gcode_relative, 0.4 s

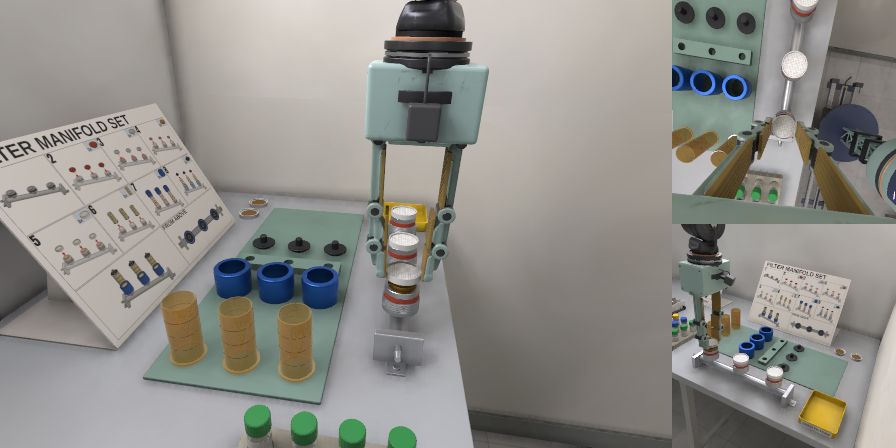R 553 -190 130, 0 0 -100, -100 -1 0, 47. Camera 582 267 389, 13 -90 -43, -99 -15 2

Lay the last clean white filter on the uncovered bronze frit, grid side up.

G91 G1 X-0.4 Y0.1 Z-11.0 A0.0 B0.0 C0.0 S44.7
